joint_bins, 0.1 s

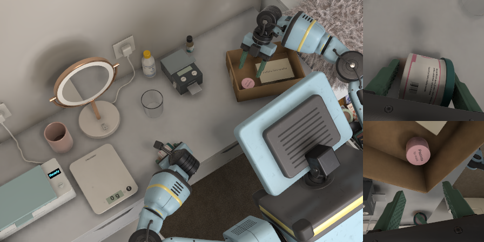R joints 154 17 -115 48 -34 92 93, 657 -128 132, -20 42 -88, -91 -41 0, 60. L joints -22 121 61 124 -116 64 84, 583 275 21, 59 0 -81, 16 -98 12, 75. Torso joints 181. Camera -57 564 1606, 41 -22 -89, -54 -84 -3

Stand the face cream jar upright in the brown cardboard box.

128 128 128 128 128 128 128 139 128 128 128 128 128 128 128 181 128
